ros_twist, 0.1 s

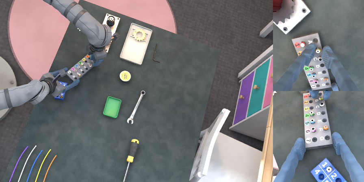R 626 79 23, 27 69 -67, 93 -36 0, 59. L 695 196 40, 0 0 -100, 71 -70 0, 15. Camera 875 -466 1576, 3 37 -93, 91 37 18

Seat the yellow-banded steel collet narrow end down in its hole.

right_twist: {linear: {x: 0.000, y: 0.000, z: 0.000}, angular: {x: 0.00, y: 0.00, z: 0.00}}
right_gripper: {position: 0.054}
left_twist: {linear: {x: 0.008, y: 0.003, z: 0.002}, angular: {x: 0.00, y: 0.00, z: -0.58}}
left_gripper: {position: 0.015}
